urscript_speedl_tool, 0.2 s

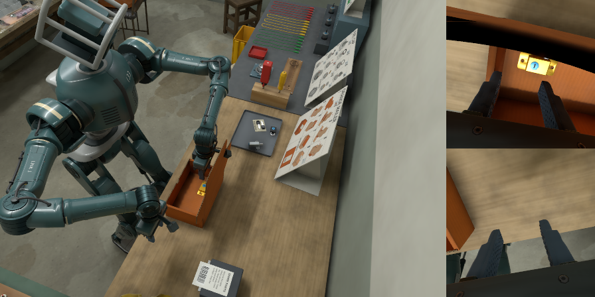R -172 965 447, -1 100 1, -34 1 -94, 48. L -22 1012 724, 1 100 3, -35 3 -94, 48. Base. Camera 1100, 4 77 64, 100 -5 0

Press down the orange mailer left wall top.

speedl(in_tool([0.000, 0.000, 0.000, 0.00, 0.00, 0.00]), a=5) # right
rq_move(144) # right
speedl(in_tool([-0.001, -0.004, -0.046, 0.00, 0.00, 0.00]), a=5) # left
rq_move(143) # left
set_base([0.000, 0.000, 0.00])
